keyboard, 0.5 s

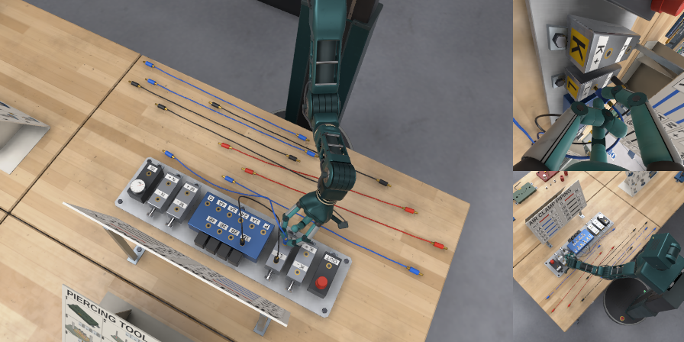R 116 1158 372, -60 61 -52, -44 -79 -42, 19, tips 0 30 106, 13 7 153, -9 5 151. Base. Camera 1233, 2 90 44, 100 -2 0

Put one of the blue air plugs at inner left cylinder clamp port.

> f3 s1 x15
